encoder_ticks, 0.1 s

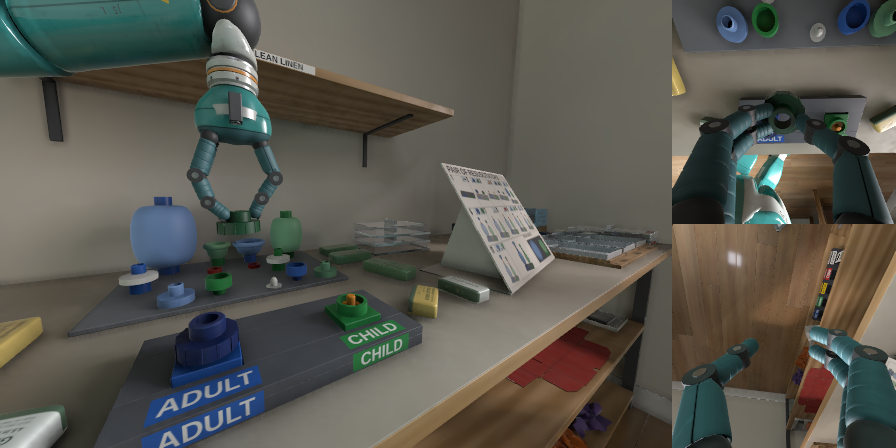R joints 115 101 -80 121 104 -85 -11, 431 -336 128, 0 0 -100, 55 84 0, 56, tips 0 -37 146, 12 36 147, -12 36 147. L joints 105 81 -53 119 -76 101 15, 442 232 170, 1 0 -100, 64 -77 0, 22, tips 0 20 145, 12 -19 147, -12 -19 146. Torso joints 358. Base. Camera 181 24 182, 96 26 -11, 26 -97 0
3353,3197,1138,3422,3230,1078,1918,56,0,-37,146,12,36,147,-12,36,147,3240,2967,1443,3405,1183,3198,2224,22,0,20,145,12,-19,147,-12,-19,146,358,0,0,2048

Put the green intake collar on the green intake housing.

3353,3197,1138,3422,3230,1079,1918,56,0,-37,146,12,36,147,-12,36,147,3271,2903,1422,3390,1172,3199,2495,8,0,2,138,12,-4,141,-12,-5,141,358,0,0,2048
